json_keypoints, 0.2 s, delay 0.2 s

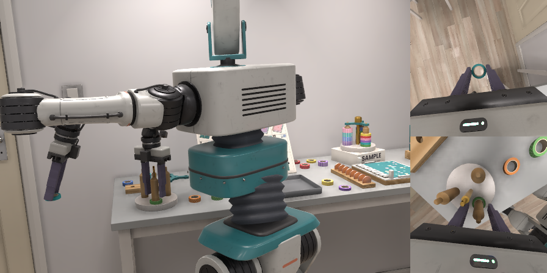R 405 66 60, 0 0 -100, -96 -29 0, 56. L 399 421 150, 19 28 -94, 82 -57 0, 45. Base. Camera -773 776 509, 76 -62 -19, -63 -77 -5
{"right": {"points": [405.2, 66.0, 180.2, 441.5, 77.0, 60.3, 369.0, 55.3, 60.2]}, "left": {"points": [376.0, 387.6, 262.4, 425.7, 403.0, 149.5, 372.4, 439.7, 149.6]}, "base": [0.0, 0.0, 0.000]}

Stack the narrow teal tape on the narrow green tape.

{"right": {"points": [404.5, 62.6, 277.1, 440.6, 73.5, 157.0, 368.0, 51.6, 157.2]}, "left": {"points": [369.5, 337.9, 297.7, 415.1, 352.4, 184.9, 377.8, 385.0, 184.9]}, "base": [-0.1, -0.1, 0.000]}
